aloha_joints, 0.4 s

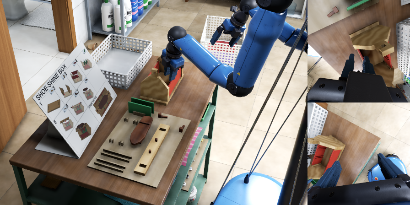R joints -5 -18 134 0 -91 -136, 398 -186 201, 42 4 -91, -56 -77 -30, 94. L joints -12 5 105 5 -97 82, 495 111 149, 20 -13 -97, 91 -33 23, 25. Torso joints 831. Base. Camera -273 1386 1152, 44 -66 -61, -83 -56 1
[-0.203, 0.082, 1.824, 0.086, -1.684, 1.438, 0.27, -0.091, -0.315, 2.335, 0.005, -1.585, -2.376, 1.00, 0.831, 0.000, 0.000, 0.000]

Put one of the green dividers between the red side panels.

[-0.132, 0.032, 1.877, 0.030, -1.641, 1.078, 0.27, -0.091, -0.315, 2.335, 0.004, -1.585, -2.376, 1.00, 0.831, 0.000, 0.000, 0.000]
